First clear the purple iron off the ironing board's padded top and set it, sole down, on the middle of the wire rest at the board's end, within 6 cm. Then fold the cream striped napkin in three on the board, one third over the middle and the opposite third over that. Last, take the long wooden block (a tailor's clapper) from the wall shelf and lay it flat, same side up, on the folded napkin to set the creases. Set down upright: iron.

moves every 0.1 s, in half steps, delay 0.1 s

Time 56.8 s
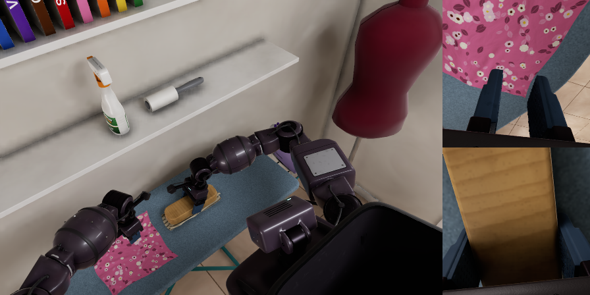C547 R461773432472594480442500581070e556714465 L420744384500600500575500433028e398676302

R503508501
hold
hold
hold
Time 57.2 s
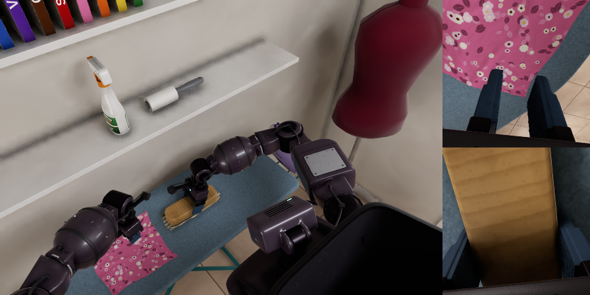C547 R461773432472594480442500581070e556714465 L420744383500600500575500433028e398676302

R500498500500500500500
hold
hold
hold
hold
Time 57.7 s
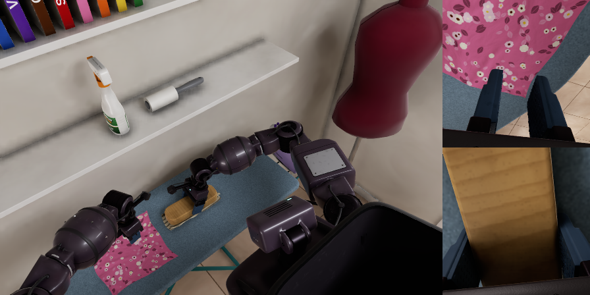C547 R461773432472594480441500581070e556714466 L420744384500600500575500433028e398676302

R500498500
hold
hold
hold
R500500500500500500520
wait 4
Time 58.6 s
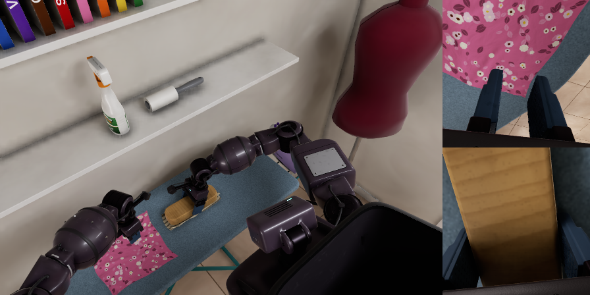C547 R461773432472594480441500581088e556714465 L420744383500600500575500433028e398676302

hold
hold
R504492502
R509478506
R519456512
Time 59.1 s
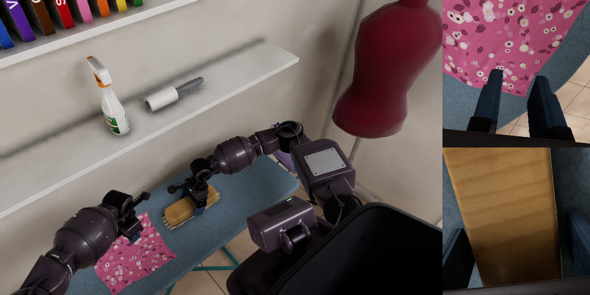C547 R462772432472594480442500581090e557713466 L420744384500600500575500433028e398676302

R530440514
R551434518
R570440522
R586448524
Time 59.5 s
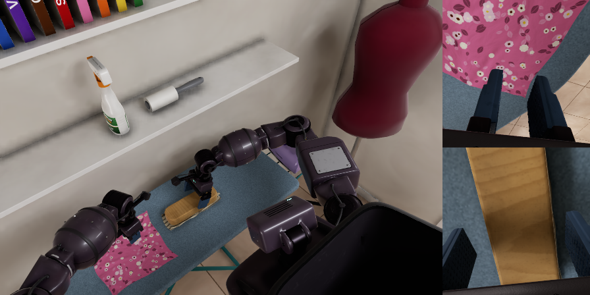C547 R469761435472594480442500581090e568706468 L420744383500600500575500433028e398676302

R590450526
R591452525
R591452525e598458495
R593454524e599456488
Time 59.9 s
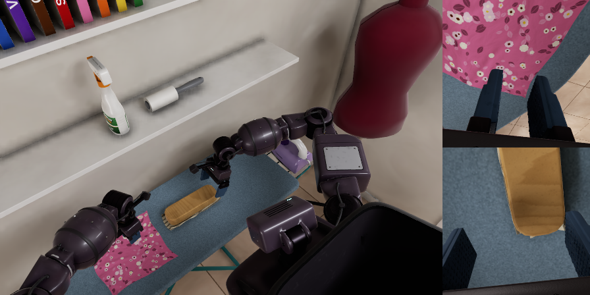C547 R487751440472594480442500581090e587699469 L420744383500600500575500433028e398676302

R589454525
R572462521
R552474515
R526488507
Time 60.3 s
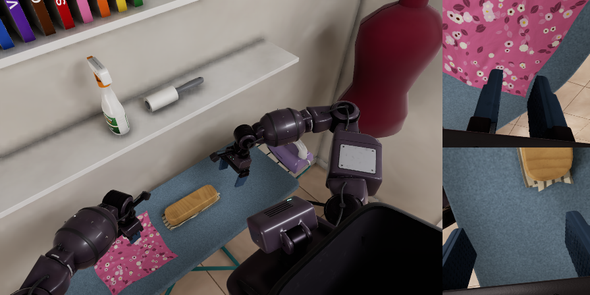C547 R504742445472594480442500581090e603692465 L420744383500600500575500433028e398676302

hold
hold
hold
R500500500
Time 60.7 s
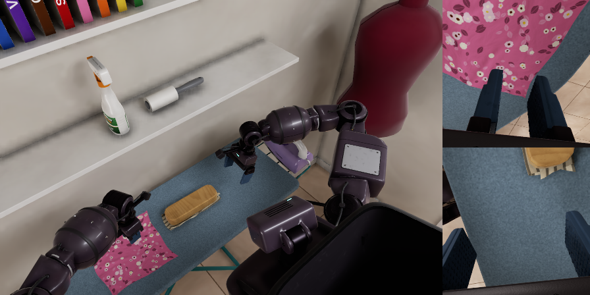C547 R506741445472594480441500581090e605692465 L420744384500600500575500433028e398676302

hold
hold
hold
hold
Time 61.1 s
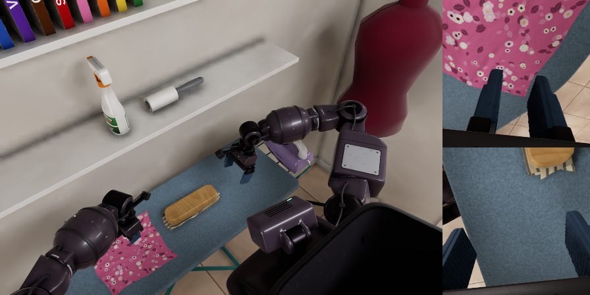C547 R506741445472594480441500581090e605692465 L420744383500600500575500433028e398676302

hold
hold
hold
hold
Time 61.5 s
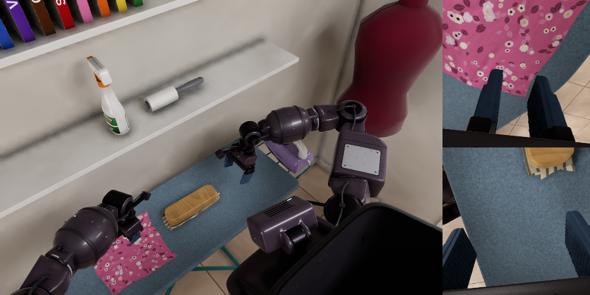C547 R506741445472594480441500581090e605692465 L420744383500600500575500433028e398676302

done
